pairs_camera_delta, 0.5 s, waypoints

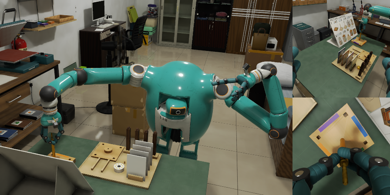R -428 199 1314, -4 92 39, -82 20 -54, 1, tips 0 -10 145, 12 3 144, -12 14 147. L 342 -34 1250, -91 36 -20, -35 -41 84, 126, tips 0 75 145, 12 -74 147, -12 -74 147. Base. Camera 873, 4 -91 -40

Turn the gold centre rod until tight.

R: position x=+1 y=+4 z=-3 rotation rx=-2.3 ry=+58.1 rz=+24.6 grip=-1 thumb thumb_x=+0 thumb_y=+9 thumb_z=-4 index index_x=+0 index_y=-3 index_z=-1 middle middle_x=+0 middle_y=-10 middle_z=-4 | L: position x=+0 y=+0 z=+0 | base forward=+0 left=+0 turn_left=+0.0
